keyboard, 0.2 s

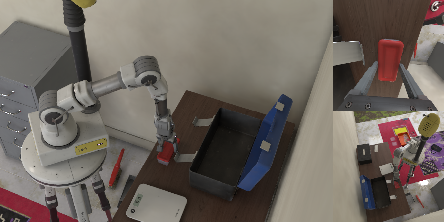R 25 1642 1264, 10 97 22, -92 0 40, 61. Camera 1693, 1 74 67, 100 -1 0

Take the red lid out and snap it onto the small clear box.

> a1 f2 s1 x10
